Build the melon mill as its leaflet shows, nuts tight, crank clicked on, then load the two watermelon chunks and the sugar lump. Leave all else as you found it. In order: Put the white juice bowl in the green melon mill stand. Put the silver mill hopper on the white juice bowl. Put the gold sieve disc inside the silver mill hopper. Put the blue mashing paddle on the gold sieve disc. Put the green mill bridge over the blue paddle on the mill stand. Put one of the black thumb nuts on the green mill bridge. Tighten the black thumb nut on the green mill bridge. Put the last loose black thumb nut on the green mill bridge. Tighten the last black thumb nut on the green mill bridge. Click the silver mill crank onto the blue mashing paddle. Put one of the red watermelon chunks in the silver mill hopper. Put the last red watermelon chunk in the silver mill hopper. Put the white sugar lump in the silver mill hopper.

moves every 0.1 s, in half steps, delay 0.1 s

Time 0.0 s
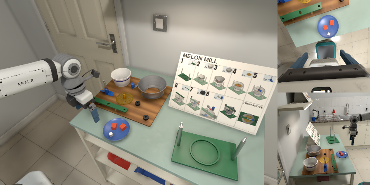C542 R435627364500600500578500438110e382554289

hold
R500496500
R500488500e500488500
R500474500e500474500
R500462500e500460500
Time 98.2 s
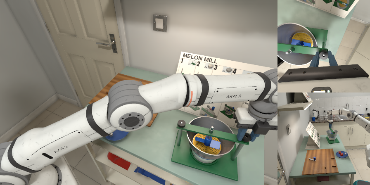C542 R580633333500600499594500466028e488570318

R497498505503622499500
R497498505501622498500
R497498505500620500500
R497498505503620499500
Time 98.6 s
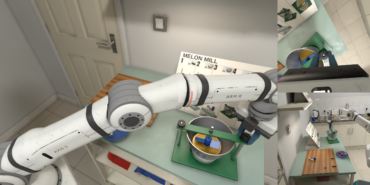C542 R580633333500600500535499406028e488570318

R496498507503622499500
R496498507503622499500
R498498508502622501500
R498498508503622499500
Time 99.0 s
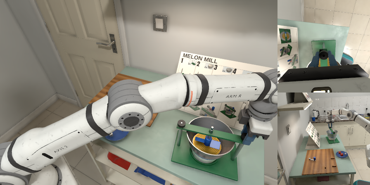C542 R580633333500600499451499413028e488570318

R498498508503622499500
R499498509503620499500
R500498507503620499500
R500498507503622499500
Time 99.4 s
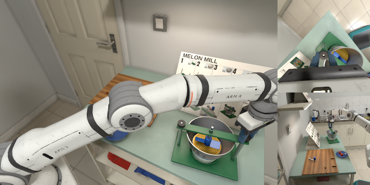C542 R580633333499600499402499481028e488571318

R500498507502622497500
R500498507502622497500
R501498505502622497500
R501498505501622498500
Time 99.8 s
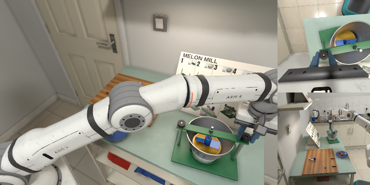C542 R580633333500600500423500563028e488571318

R501498505501614498500
R501498505501572498500
R501498505501528498500
hold
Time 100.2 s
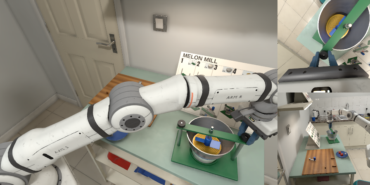C542 R580633333499600500466500594028e488571318

hold
R501498505501492498514
R500496507501480498510
R500496507501444498500
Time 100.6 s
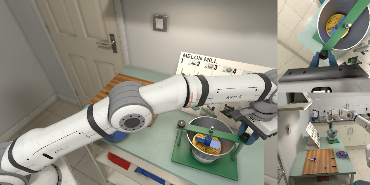C542 R580633333500600500462500592031e488571318

R500496504500406500500
R498500499500386500500
R501500498500382500500
R500498500500384500500
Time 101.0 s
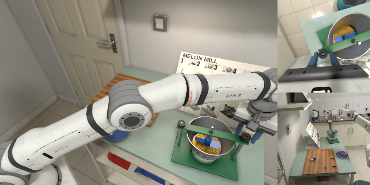C542 R580633334500600500409500542038e488570318

R500500500500384500500
R500500500500384500500
R498500499499382502500
R498500499497382501500
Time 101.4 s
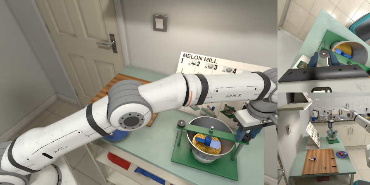C542 R580633334500600500408500461038e488570318

R500500500500382500500
R500498500500384500500
R500500500500384500500
R500500500499382502500
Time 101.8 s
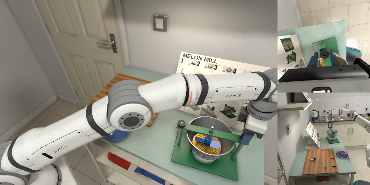C542 R580633334500600500467500406038e488570318

R500498500497382501500
R500500500498384499500
R498498499500384500500
R498500499499384502500
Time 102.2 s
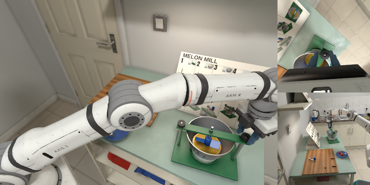C542 R580633334500600500548500412038e488570318

R500500500499382502500
R500500500500382500500
R500498500500382500500
R500498500500384500500
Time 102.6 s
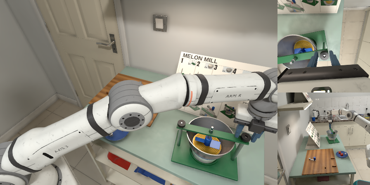C542 R580633334500600500597500477038e488570318

R500500500498384499500
R500500500498384499500
R498498499500382500500
R500500500499382502500
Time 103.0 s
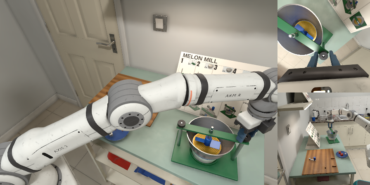C542 R580633334500600500582500557038e488570318

R500500500500384500500
R500500500500384500500
R498498499500392500462
R500500500500434500500
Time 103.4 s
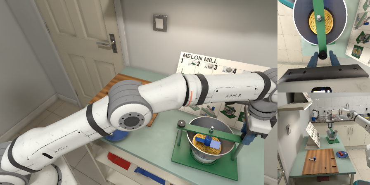C542 R580633334500600500515500599038e488570318

R500500500500490500500
R499500502500550500500
R500500507500592500500
R500500507501614498500
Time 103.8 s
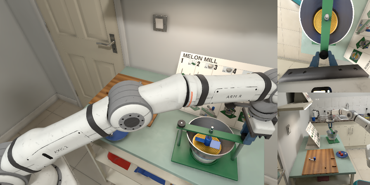C542 R580633333500600500537500593028e488570318

R500500507501620498500
R500500507501620498500
R499500506501620498500
R499500506501620498500
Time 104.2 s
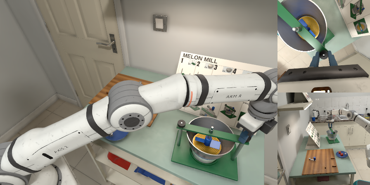C542 R580633333500600499594500535028e488570318

R499500506503618499500
R499500506503618499500
R499500506501620498500
R499500506501620498500
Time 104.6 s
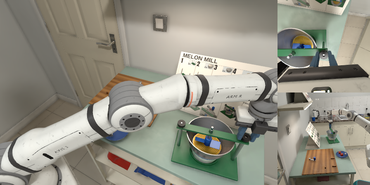C542 R580633333500600499589500454028e488571318

R499500506501620498500
R499500506501620498500
R499500506501620498500
R499500506501618498500
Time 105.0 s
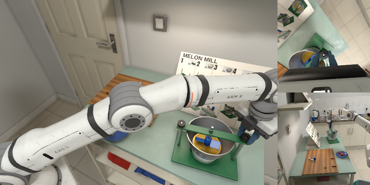C542 R580633333500600500525500403028e488571318

R499500506501618498500
R499500506501620498500
R499500506501620498500
R499500506501620498500
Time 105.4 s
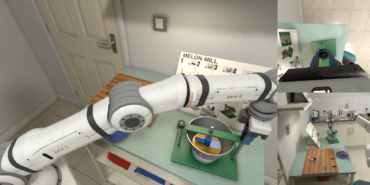C542 R580633333500600500445500417028e488571318

R499500506501620498500
R499500506501620498500
R499500506501618498500
R500500507501618498500
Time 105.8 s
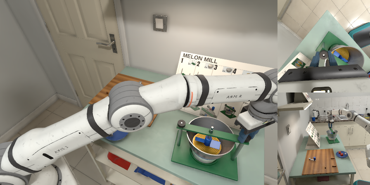C542 R580633333500600499401499485028e488571318

R500500507501620498500
R500500507502620497500
R500500507502620497500
R500500507501620498500
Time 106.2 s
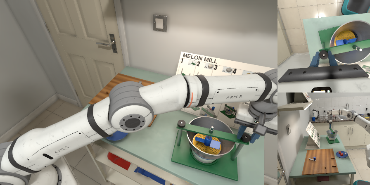C542 R580633333500600500423500564028e488571318

R500500507501612498500
R500500507501572498500
R500500507501530498500
hold
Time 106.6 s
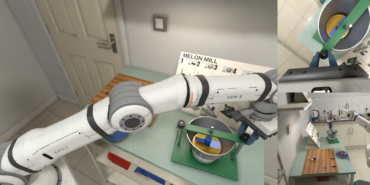C542 R580633333500600500465500594028e488571318

hold
R499500502500500500500
hold
hold
hold
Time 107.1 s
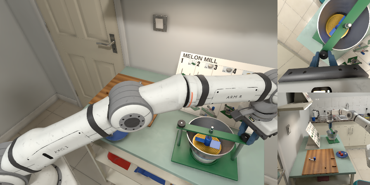C542 R580633333500600500465500594028e488570318

R500500500500500500500
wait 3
R500500500500500500514
R501500503500494500510
R500500504501482498500
R499500506501446498500
